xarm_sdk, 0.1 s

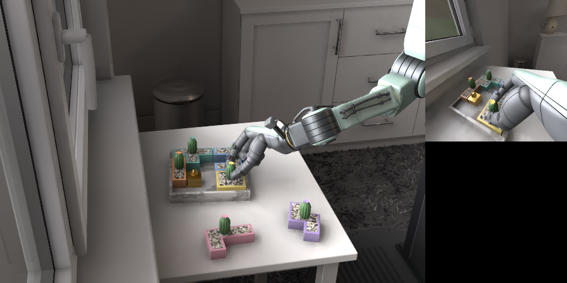R 566 58 68, 63 4 -77, 5 -100 -1, 17, tips 20 31 148, 20 81 150, 8 53 83, -14 49 74. Base. Camera 819 1171 851, -15 -84 -53, -98 18 0
arm.set_servo_cartesian([565.5, 57.6, 67.6, -179.3, -39.5, 2.6])
arm.set_gripper_position(122)
arm.move_thumb(19.8, 31.1, 148.3)
arm.move_index(20.1, 80.9, 150.1)
arm.move_middle(8.4, 52.6, 82.8)
arm.move_ring(-13.5, 48.5, 74.0)
base.move(0.0, 0.0, 0.0)

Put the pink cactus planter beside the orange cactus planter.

arm.set_servo_cartesian([565.6, 57.6, 72.5, -179.3, -39.5, 2.6])
arm.set_gripper_position(123)
arm.move_thumb(19.9, 30.8, 148.4)
arm.move_index(19.9, 80.8, 150.1)
arm.move_middle(7.5, 52.9, 86.2)
arm.move_ring(-13.5, 48.5, 79.0)
